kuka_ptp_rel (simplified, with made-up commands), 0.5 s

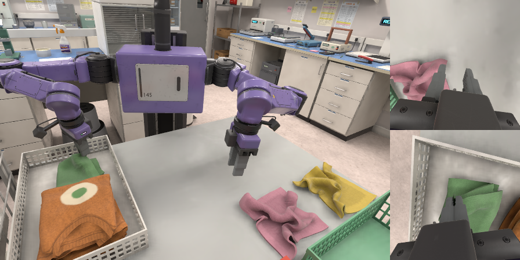R joints 92 76 89 132 -40 -118 -42, 340 -257 861, -19 0 -98, 65 75 -12, 5. L joints 74 52 119 106 -45 -131 13, 493 218 912, 1 -7 -100, -100 -7 -1, 34. Torso joints 646. Base. Camera 973 39 1319, -86 10 -51, 8 100 5

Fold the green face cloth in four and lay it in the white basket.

R: PTP_REL {A1 -2.57, A2 0.02, A3 -1.86, A4 3.67, A5 -6.91, A6 3.69, A7 -0.35}
R: GRIP(0.0)
